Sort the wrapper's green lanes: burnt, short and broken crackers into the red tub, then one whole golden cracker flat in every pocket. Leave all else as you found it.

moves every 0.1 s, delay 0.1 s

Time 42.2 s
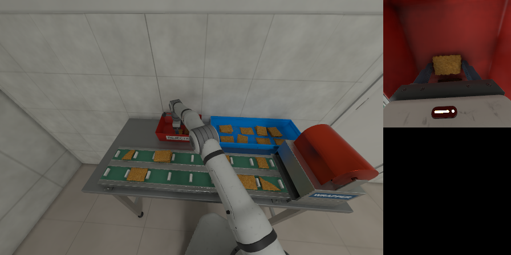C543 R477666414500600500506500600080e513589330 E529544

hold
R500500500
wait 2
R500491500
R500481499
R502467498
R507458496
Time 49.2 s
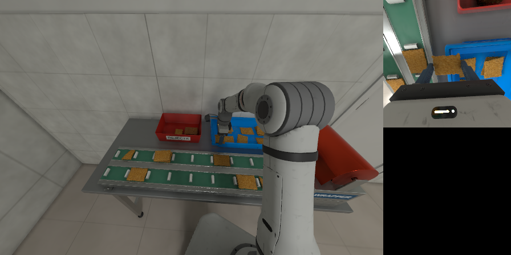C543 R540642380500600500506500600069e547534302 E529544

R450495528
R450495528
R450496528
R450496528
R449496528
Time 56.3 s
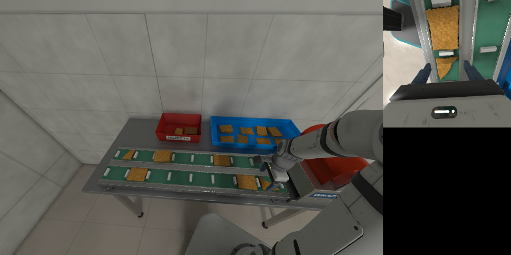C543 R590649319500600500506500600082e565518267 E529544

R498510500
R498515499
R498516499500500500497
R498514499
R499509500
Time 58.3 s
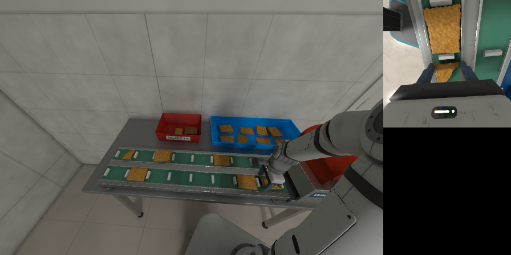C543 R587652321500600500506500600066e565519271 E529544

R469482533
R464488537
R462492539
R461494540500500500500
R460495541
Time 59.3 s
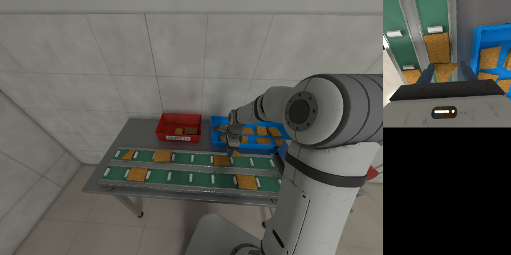C543 R549643359500600499506500600066e552525287 E529544

R461496540
R461496540
R461495540
R461495541
R461496541
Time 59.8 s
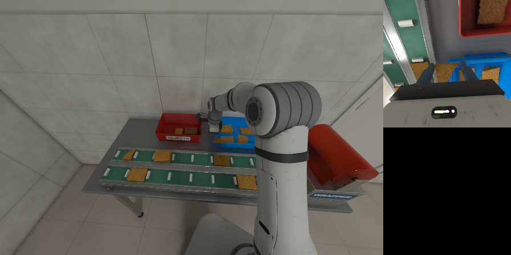C543 R526640383500600499506501600066e541536304 E529544

R461496541
R461496540
R461496540
R462497539
R464498537
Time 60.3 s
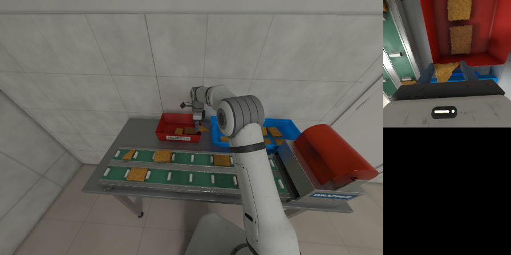C543 R505638404500600499506501600066e530554319 E529544

R469500532501500500500
R475502526
R483504518
R490506510
R497505504
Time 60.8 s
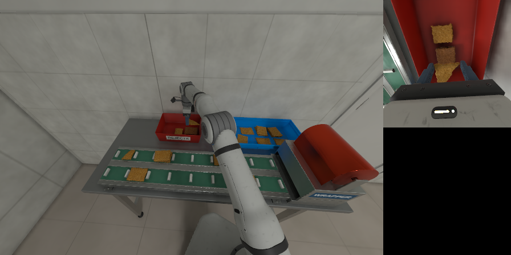C543 R494639416500600500506500600066e523573328 E529544

hold
hold
R500499500
hold
hold
R500506500
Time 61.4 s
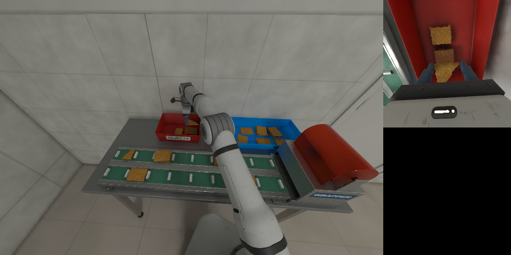C543 R493640416500600500506500600066e523573328 E529544

R500513500
R500521500
R500524500
R500523500
R500520500
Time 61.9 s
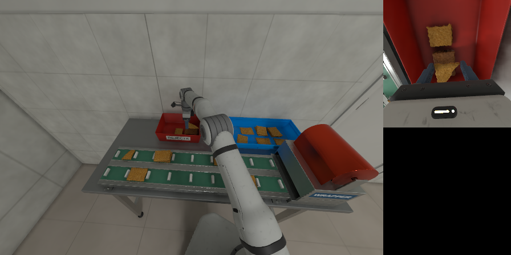C543 R493650416500600500506500600066e522576329 E529544

R500517500
R500513500
R500509500
R500506500500500500516
R500503500
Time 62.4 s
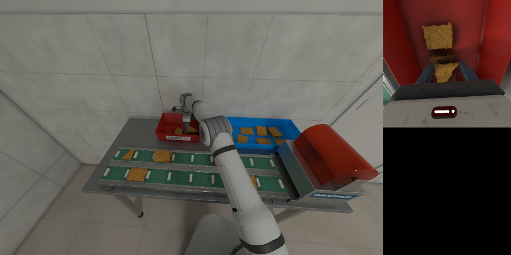C543 R493657416500600500506500600066e522578330 E529544

hold
R500500499
hold
hold
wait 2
R500492500
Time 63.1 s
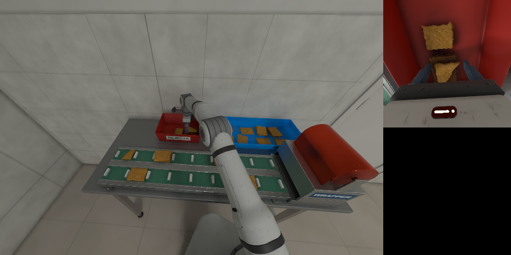C543 R493657416500600500506500600082e522578330 E529544

R499483500
R495470497
R488463492
R476464484
R465473476
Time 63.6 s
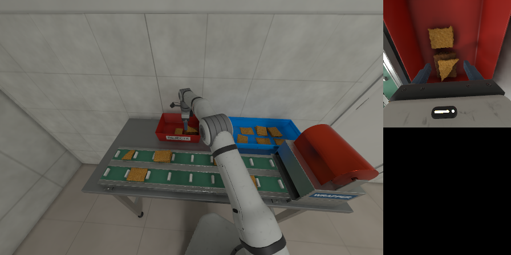C543 R491646415500600500506500600082e521574328 E529544

R457485472
R455495470
R454501470
R454503470
R454504470
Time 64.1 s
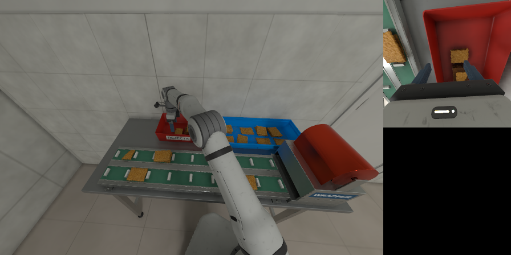C543 R467639399500600500506500600082e509564317 E529544

R454505469
R454505469
R454504470
R454504470
R455504470
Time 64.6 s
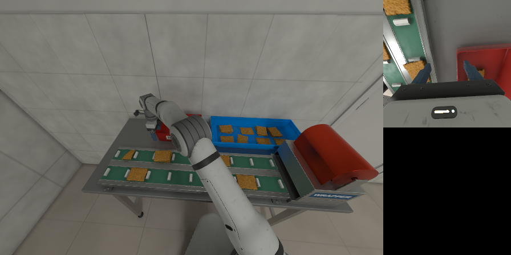C543 R443642382500600500506500600082e497565310 E529544

R455505470
R455505470
R456506471
R459506473
R466507478
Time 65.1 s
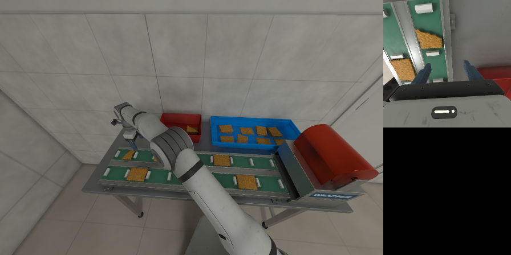C543 R419644366500600500506500600082e485572303 E529544

R473508482
R482509489
R491508494
R497505498
R499501499
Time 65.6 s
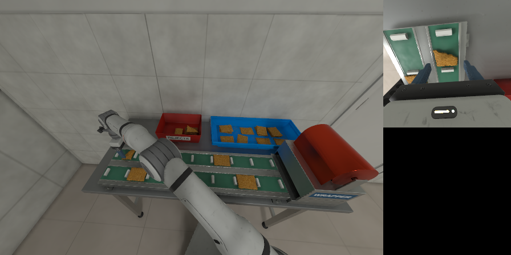C543 R409649359500600500506500600082e480578301 E529544

hold
hold
hold
R500504500
R500510500
R500515499
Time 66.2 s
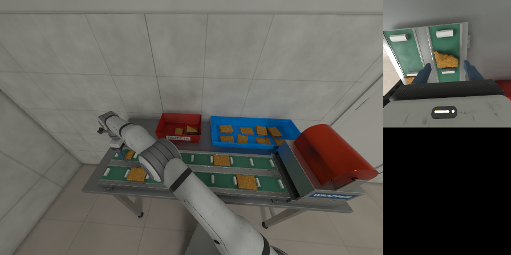C543 R408651359500600500506500600082e479578301 E529544

R501517499500500500497
R501514499
R500509500
R500504500500500500497
R500501500
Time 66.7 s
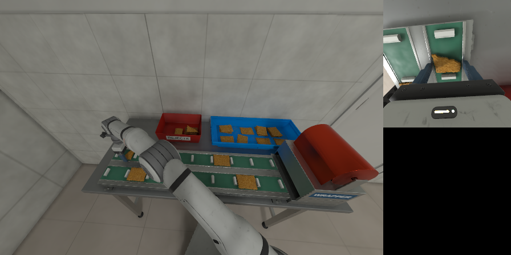C543 R408657359500600500506500600076e479580301 E529544

R500499500500500500497
hold
R500500500500500500497
hold
R500500500500500500497
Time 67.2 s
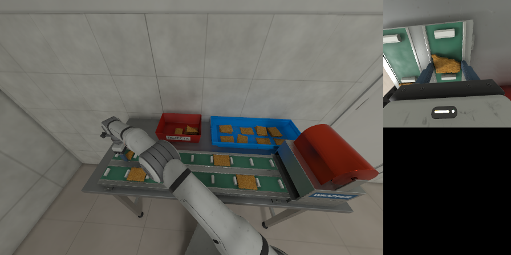C543 R408657359500600500506500600070e479580301 E529544

hold
R500499500500500500497
hold
hold
R500493500
R501485501
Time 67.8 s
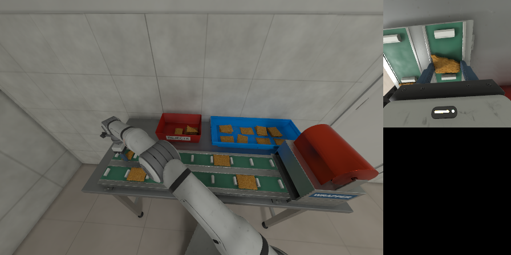C543 R408657359500600500506500600066e479580301 E529544

R509475507
R520471516
R532474525
R540481531
R543488534
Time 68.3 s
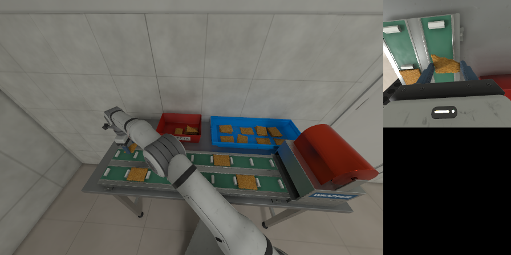C543 R418644367500600500506500600066e487572305 E529544

R544492535
R545494535
R545495535
R544495536
R544495536
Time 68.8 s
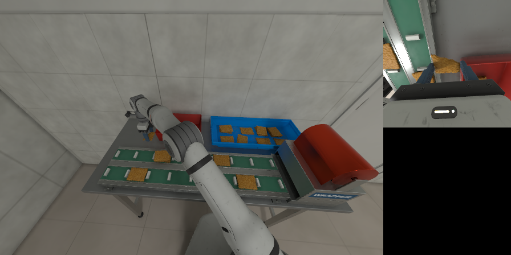C543 R442640386500600500506500600066e499569314 E529544

R545495535
R545495535
R543496535
R541497533
R536499528
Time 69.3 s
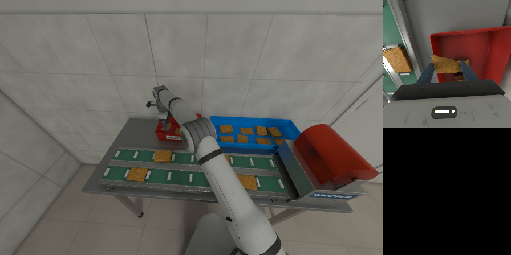C543 R463638403500600500506500600066e508574322 E529544

R530501523
R520505516
R512507510
R505505504
hold
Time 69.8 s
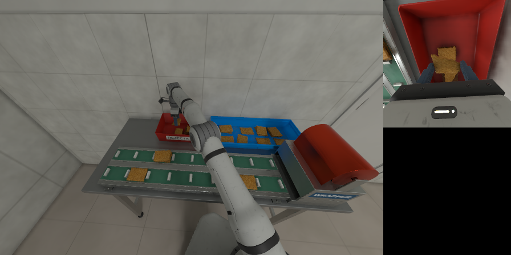C543 R477640414500600500506500600066e514584329 E529544

hold
hold
R500500500
R500503500
R500509500
R500517499
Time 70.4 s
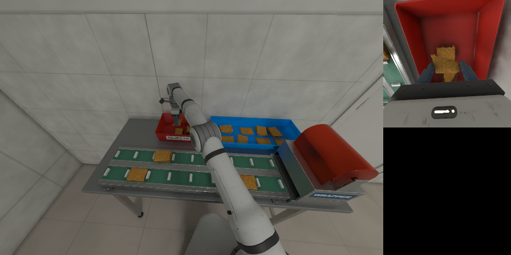C543 R477641414500600500506500600066e514584329 E529544

R500525499
R500528499
R500527500
R500523500
R500518499
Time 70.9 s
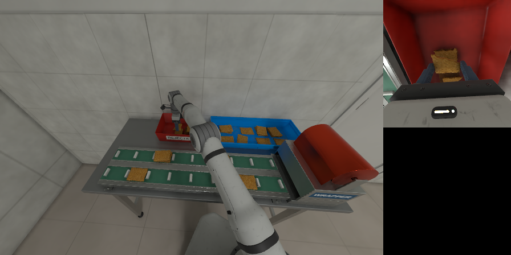C543 R477653414500600500506500600066e514585330 E529544

R500514499
R500509500
R500506500500500500516
hold
hold
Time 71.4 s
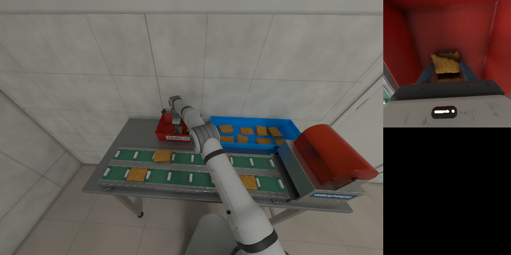C543 R477660414500600500506500600072e513587330 E529544

hold
hold
hold
R500492500
R500483500
R499469497
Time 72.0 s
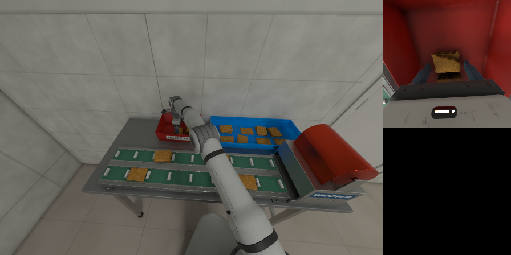C543 R477658414500600500506500600082e514586330 E529544

R497459493
R493455482
R490460470
R487471459
R484484452
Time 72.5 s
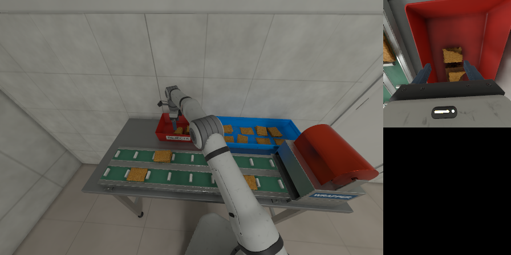C543 R474640407500600500506500600082e513571323 E529544

R483495448500500500500
R483501447
R483504447
R483506448
R484509451
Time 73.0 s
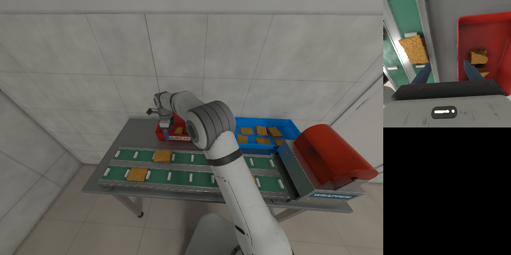C543 R465637377500600501506499600082e512545302 E529544

R485511454
R488514463
R491516473
R495515485
R498512493
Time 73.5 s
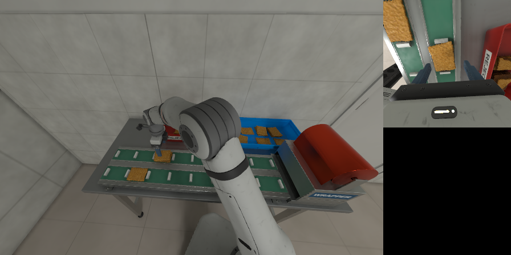C543 R459643358500600500506500600082e509540295 E529544

R500507498
hold
hold
hold
hold
R500504500500497500500
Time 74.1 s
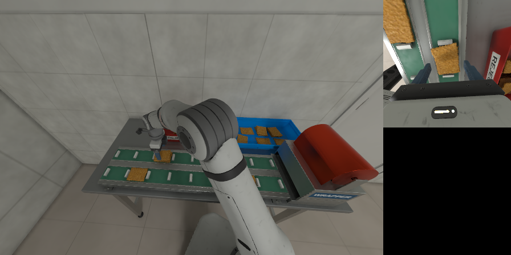C543 R458647357500600500506500600082e509541295 E529544

R501509500500494500500
R501514499500494500500
R501515499500496500497
R500513499
R500508500
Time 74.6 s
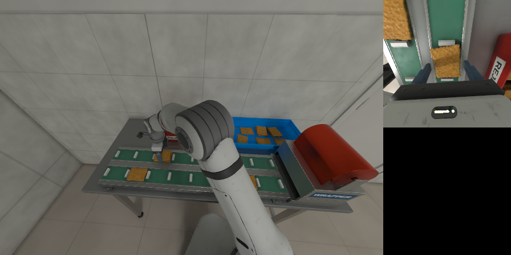C543 R459653356500600500498500600079e507543297 E529544

R500503500500500500497
hold
R500500500500500500497
hold
R500500500500500500497
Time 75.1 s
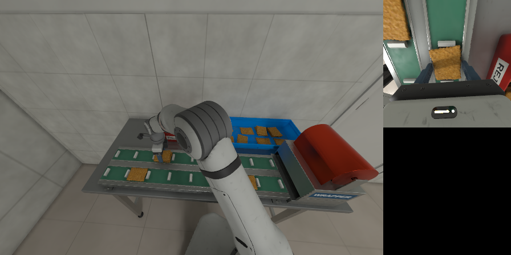C543 R458654356500600500498500600073e507543297 E529544

hold
R500500500500500500497
hold
R500499500
R500493500
R497487500
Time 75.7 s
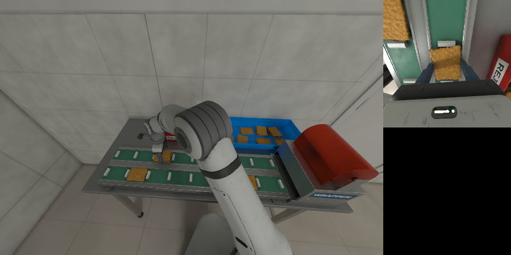C543 R458654356500600500498500600070e507544297 E529544

R482486501500501500500
R465490502500503500500
R455494503500504500500
R455496503500504500500
R462498503500503500500
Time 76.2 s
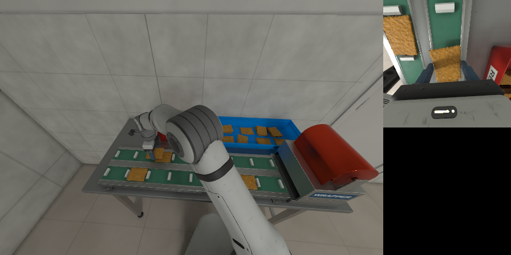C543 R446649357500600500502500600070e502547296 E529544

R469502502500502500500
R480506501
R490507500501501501500
R497505501
hold
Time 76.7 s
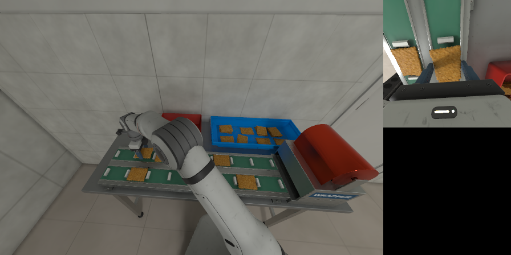C543 R432650358500600500506500600070e493555298 E529544

R500500500
hold
hold
R500505500500503500500
R501510500500505500500
R501513500
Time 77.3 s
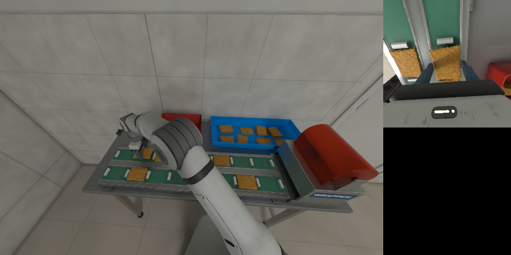C543 R432651358500600500507500600070e493556298 E529544

R501512500
R500509500
R500505500500500500512
R500502500
hold
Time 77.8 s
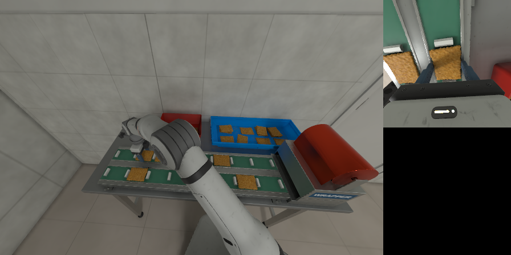C543 R432657358500600500510500599070e492558299 E529544

hold
hold
hold
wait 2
R500492500
R502483501
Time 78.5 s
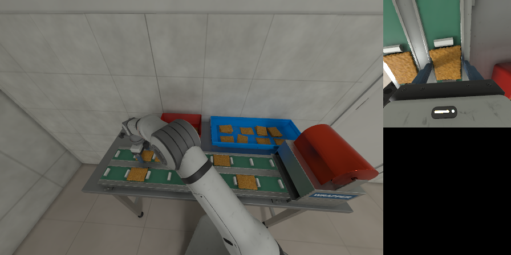C543 R432656358500600500510500599082e492558299 E529544

R514474504
R528471508
R542477512500499500500
R550486514
R554493515499499500500
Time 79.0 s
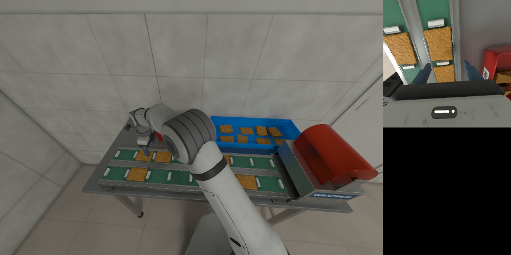C543 R448644363500600501509499600082e503547298 E529544

R555495516499499500500
R556497516500498499500
R556497516
R555497515500499500500
R555498516500499500500
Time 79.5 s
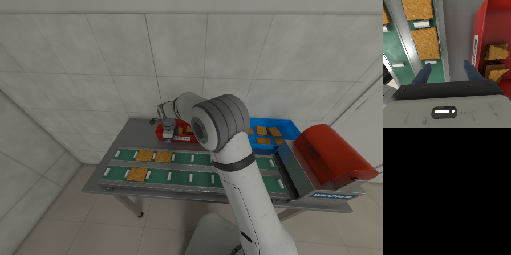C543 R478642372500600500507500600082e518540300 E529544

R555498516
R555498515500499499500
R555497515
R555497516500499500500
R555498516500498500500
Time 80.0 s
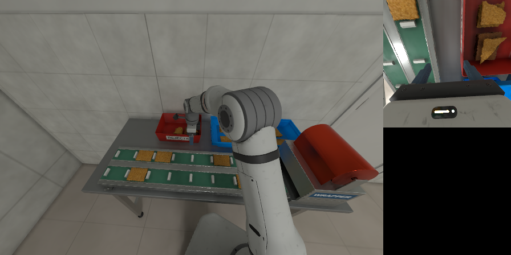C543 R507641380500600500505500600082e532537303 E529544

R555498516
R554498516500499499500
R554498516500499499500
R555498516500499500500
R555499516500499500500
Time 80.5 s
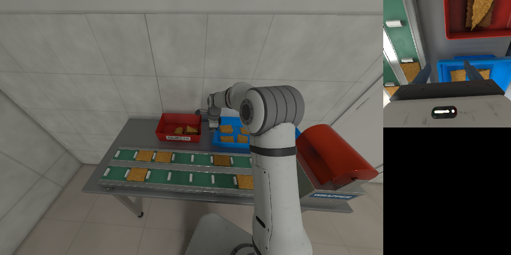C543 R533640388500600500503500600082e542538306 E529544

R553501515
R550504514500499499500
R542508512
R532512509500499500500
R518513505
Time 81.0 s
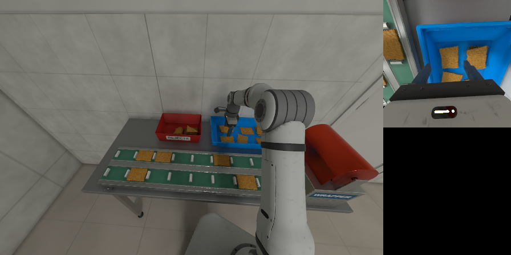C543 R560644396500600499501501600082e556544313 E529544

R507512502
R501507500
hold
hold
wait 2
R500507500
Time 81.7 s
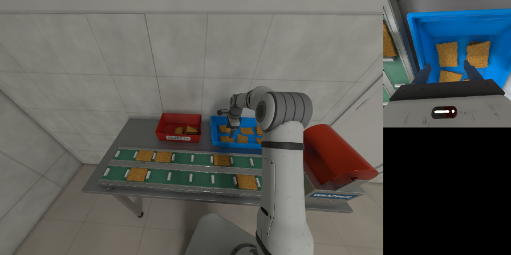C543 R562647397500600500501500600082e557546315 E529544

R500515501
R501525501
R501531501
R501531501
R500527500501500500497
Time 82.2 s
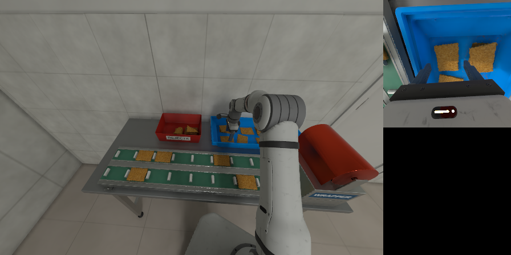C543 R563658397500600499501501600082e557551319 E529544

R500519500
R500512499
R500506500500500500497
hold
R500500500500500500497
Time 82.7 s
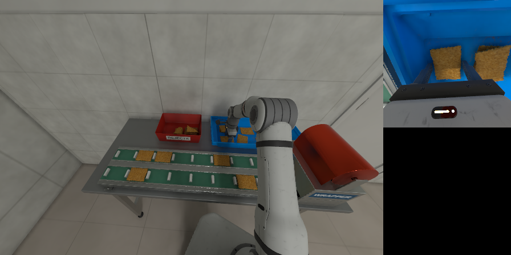C543 R563666397500600500501500600076e558554321 E529544

hold
R499499500500500500497
hold
R500499500500500500497
hold
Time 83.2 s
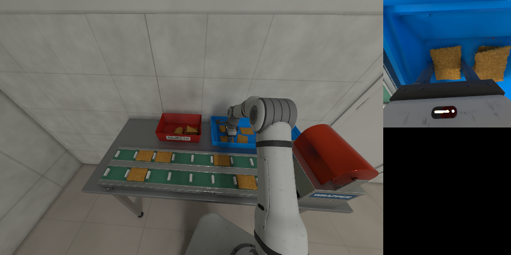C543 R563666397500600500501500600070e557554321 E529544

hold
hold
R500492500
R499481500
R497466499
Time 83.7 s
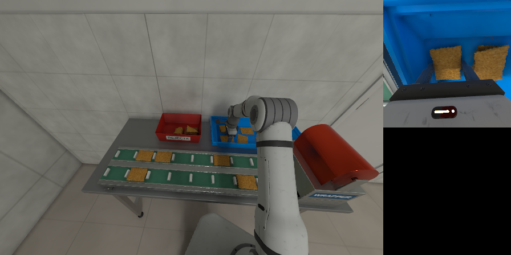C543 R563664397500600500501500600069e557553321 E529544

R492456498
R482452495
R470455493
R458466490
R450479488499501500500
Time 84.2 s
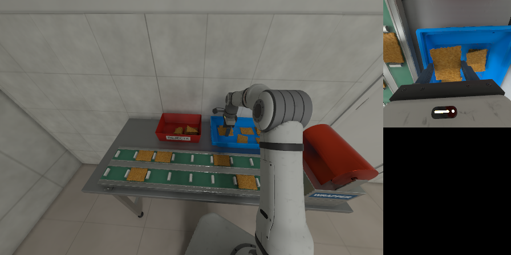C543 R550640394500600501501499600069e551541311 E529544

R446491488
R444498488
R444502487500500500500
R443502487
R443501487500501500500
